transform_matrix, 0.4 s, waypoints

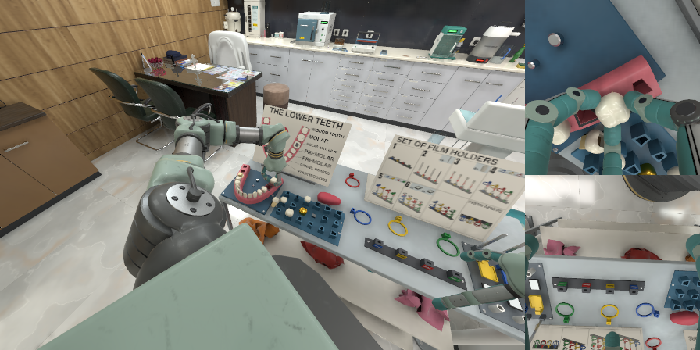R 436 -119 256, 0 0 -100, 0 100 0, 142, tips 0 -82 147, 71 41 147, -71 41 147. L 428 479 51, 1 1 -100, 96 27 1, 27, tips 0 21 146, 19 -11 147, -19 -11 147. Base. Head 54 46. Camera 73 68 647, 40 56 -72, 81 -58 0
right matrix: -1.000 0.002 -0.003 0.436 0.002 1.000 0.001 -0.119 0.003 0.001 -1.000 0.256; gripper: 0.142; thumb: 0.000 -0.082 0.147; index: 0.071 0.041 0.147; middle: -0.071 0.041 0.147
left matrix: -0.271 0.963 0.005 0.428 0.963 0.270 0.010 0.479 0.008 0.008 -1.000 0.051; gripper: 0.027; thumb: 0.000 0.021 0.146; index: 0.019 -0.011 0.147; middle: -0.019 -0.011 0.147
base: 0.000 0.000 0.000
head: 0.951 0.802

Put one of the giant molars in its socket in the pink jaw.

right matrix: -1.000 0.002 -0.004 0.436 0.002 1.000 0.001 -0.120 0.004 0.001 -1.000 0.256
left matrix: -0.271 0.963 0.012 0.429 0.963 0.271 0.004 0.479 0.001 0.012 -1.000 0.048; gripper: 0.014; middle: -0.019 -0.012 0.147
